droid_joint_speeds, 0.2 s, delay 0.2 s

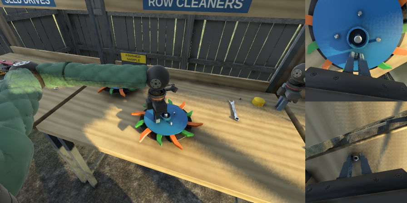R joints 98 50 -110 78 -82 77 -58, 908 -453 12, 0 0 -100, -99 10 0, 21. L joints 84 50 -85 132 86 -92 27, 565 147 65, 0 0 -100, -81 -59 0, 12. Torso joints 598. Base. Camera 145 26 518, 74 25 -63, 31 -95 0

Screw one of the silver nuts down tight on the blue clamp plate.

[-0.03, 0.00, -0.01, -0.01, -0.01, -0.03, 0.00, 0.81, -0.02, 0.00, -0.03, 0.00, -0.05, 0.02, -1.95, 1.00, 0.026, 0.000, 0.000, 0.00]
